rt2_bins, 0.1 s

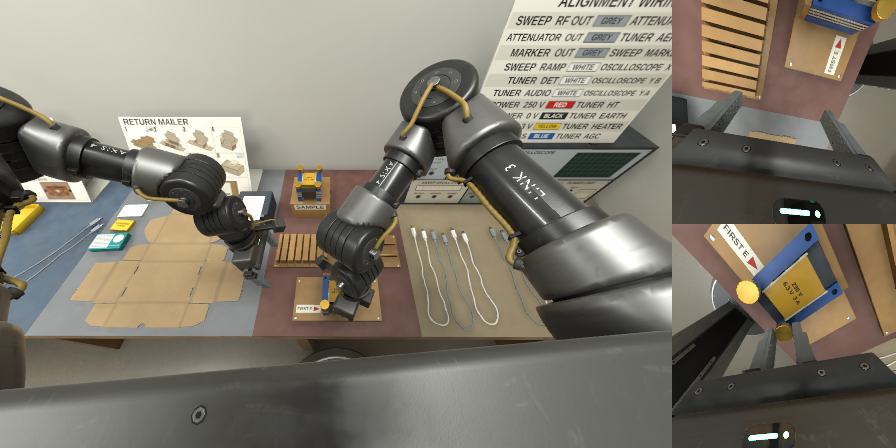R 289 -54 92, 0 1 -100, 88 -48 0, 24. L 404 151 123, -2 -21 -98, -100 8 0, 110. Base. Head -4 54. Camera 123 -6 670, 58 -4 -81, -8 -100 0

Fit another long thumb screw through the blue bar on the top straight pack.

0 128 128 128 128 128 127 163 128 128 128 128 128 128 0 128 128 128 128 128
